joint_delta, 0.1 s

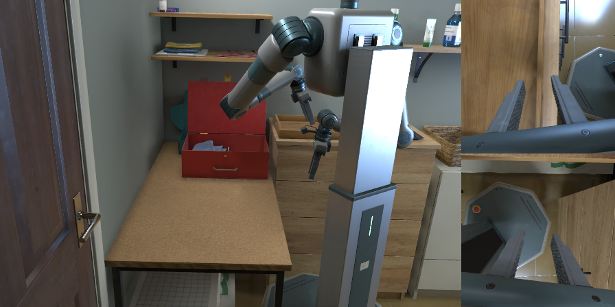R joints -11 18 -67 129 -9 -101 15, 171 -15 869, 14 9 -99, 76 -64 5, 44. L joints 45 8 -73 117 54 -90 -19, 366 -158 1048, -9 -42 -90, -93 36 -8, 44. Torso joints 945. Base. Camera -1041 1154 1548, 80 -49 -34, -52 -86 2

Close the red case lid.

R500500500501500499500500 L491571537572467492551503 B500500500
